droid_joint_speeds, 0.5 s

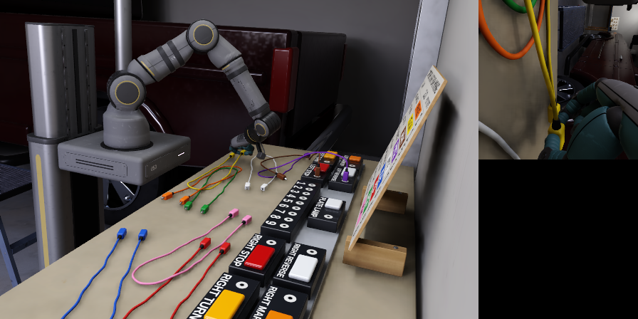R joints -39 47 -14 101 -119 -80 -31, 313 303 23, -5 71 -70, -100 -6 0, 3, tips 14 27 90, 16 50 92, 5 36 54. Torso joints 566. Base. Camera 783 -1014 432, -33 90 -29, 93 36 6

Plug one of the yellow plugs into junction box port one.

[0.05, -0.29, -0.18, 0.10, 0.10, -0.07, 0.85, 1.00, -0.002, -0.017, 0.010, -0.003, 0.015, 0.010, 0.000, 0.000, 0.000, 0.000, 0.000, 0.000, 0.000]
